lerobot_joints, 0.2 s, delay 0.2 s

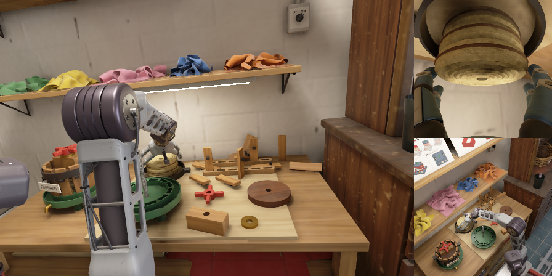R joints -3 5 109 39 30 -145, 866 106 84, 61 34 -72, -50 87 0, 126, tips 18 -83 141, 18 83 142, -18 83 142, -18 -83 141. Torso joints 14. Base. Camera -54 -240 458, 94 14 -31, 11 -99 -11
{"j1.pos": -2.5, "j2.pos": 5.2, "j3.pos": 109.3, "j4.pos": 38.9, "j5.pos": 30.3, "j6.pos": -145.2, "grip.pos": 100, "thumb_x.pos": 18.4, "thumb_y.pos": -82.9, "thumb_z.pos": 141.4, "index_x.pos": 18.4, "index_y.pos": 82.6, "index_z.pos": 141.7, "middle_x.pos": -18.4, "middle_y.pos": 82.6, "middle_z.pos": 141.7, "ring_x.pos": -18.4, "ring_y.pos": -82.9, "ring_z.pos": 141.4, "t1.pos": 13.6, "forward.pos": 0.0, "left.pos": 0.0, "turn_left.pos": 0.0}

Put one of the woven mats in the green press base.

{"j1.pos": -2.5, "j2.pos": 5.2, "j3.pos": 109.3, "j4.pos": 38.9, "j5.pos": 30.3, "j6.pos": -145.2, "grip.pos": 98, "thumb_x.pos": 18.4, "thumb_y.pos": -68.7, "thumb_z.pos": 147.0, "index_x.pos": 18.4, "index_y.pos": 68.8, "index_z.pos": 147.2, "middle_x.pos": -18.4, "middle_y.pos": 68.8, "middle_z.pos": 147.2, "ring_x.pos": -18.4, "ring_y.pos": -68.6, "ring_z.pos": 146.9, "t1.pos": 13.6, "forward.pos": 0.0, "left.pos": 0.0, "turn_left.pos": 0.0}
